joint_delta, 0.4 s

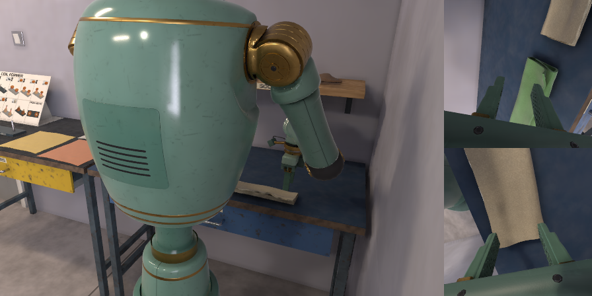R joints 25 21 -33 86 69 -114 -23, 434 -198 845, 0 5 -100, 100 1 0, 55. L joints 55 21 -118 109 27 -116 65, 382 80 889, 83 4 -56, -56 -1 -83, 39. Torso joints 441. Base. Camera -634 -421 1390, 85 38 -36, 42 -91 2

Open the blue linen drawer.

R548478499421490525464500 L499500500500500499500500 B471497504
